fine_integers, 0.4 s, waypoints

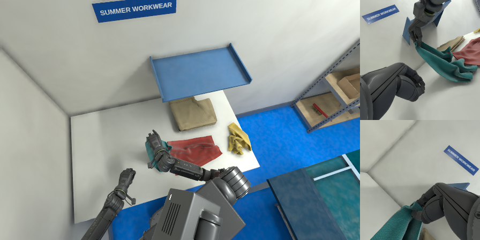R 506 -91 231, 61 -8 -79, 78 -11 61, 3, tips 14 26 105, 19 41 105, 4 42 105, -11 38 102, -24 75 92. L 410 83 134, 21 -39 -90, -68 60 -42, 0, tips 14 -40 100, 17 -48 103, 3 -48 103, -10 -53 102, -23 -55 92. Base. Camera 119 49 1214, 35 -32 -88, -59 -80 6
50595,-9105,23103,19438,17017,5870,270,1384,2625,10455,1905,4116,10526,393,4194,10527,-1065,3779,10247,-2356,7531,9165,40979,8298,13366,-11966,27713,-7034,0,1394,-3999,9973,1734,-4778,10326,347,-4811,10329,-1044,-5252,10214,-2305,-5477,9214,0,0,0

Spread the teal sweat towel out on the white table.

50601,-9103,23093,19432,17018,5871,0,1407,3777,10108,1695,3234,10159,352,3927,10417,-1065,3770,10244,-2360,7584,9135,36979,1412,10355,-10321,28454,-5776,1273,1222,-2656,10464,1721,-5205,10536,347,-5200,10561,-1046,-5307,10215,-2311,-5524,9214,-2,-23,-1
